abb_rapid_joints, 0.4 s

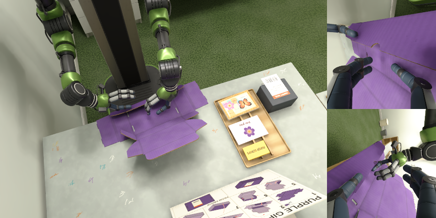R joints -1 -3 91 31 -86 -82, 454 -26 98, 10 94 -32, 8 32 95, 90, tips 0 -52 147, 12 56 147, -12 56 147. L joints -8 1 88 2 -80 -75, 504 64 38, 19 -68 -71, 2 73 -69, 41, tips 0 30 145, 12 -28 147, -12 -28 147. Torso joints 701. Base. Camera 1008 31 974, -47 7 -88, 29 95 -8
T_ROB_R: MoveAbsJ [-1.3,-3.2,91.2,31.2,-86.1,-82.5], vmax, fine, tool0;
T_ROB_R: g_MoveTo 90.4;
T_ROB_R: Set_thumb [0.0,-51.8,146.6];
T_ROB_R: Set_index [11.5,55.7,146.9];
T_ROB_R: Set_middle [-11.5,55.7,146.9];
T_ROB_L: MoveAbsJ [-8.5,0.9,88.2,1.6,-79.8,-75.4], vmax, fine, tool0;
T_ROB_L: g_MoveTo 41.1;
T_ROB_L: Set_thumb [0.0,30.2,145.5];
T_ROB_L: Set_index [11.5,-28.0,146.7];
T_ROB_L: Set_middle [-11.5,-28.0,146.8];
Set_torso [701.3];
Set_base [0.0,0.0,0.0];

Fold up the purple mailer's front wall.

T_ROB_R: MoveAbsJ [4.9,-9.1,93.7,42.3,-91.5,-76.8], vmax, fine, tool0;
T_ROB_R: g_MoveTo 93.9;
T_ROB_R: Set_thumb [0.0,-55.5,145.6];
T_ROB_R: Set_index [11.5,55.5,146.8];
T_ROB_R: Set_middle [-11.5,55.6,146.8];
T_ROB_L: MoveAbsJ [-8.4,0.7,87.3,1.6,-79.8,-75.4], vmax, fine, tool0;
T_ROB_L: g_MoveTo 62.2;
T_ROB_L: Set_thumb [0.0,51.7,146.5];
T_ROB_L: Set_index [11.5,-27.9,146.7];
T_ROB_L: Set_middle [-11.5,-28.3,147.0];
Set_base [0.1,0.0,0.0];
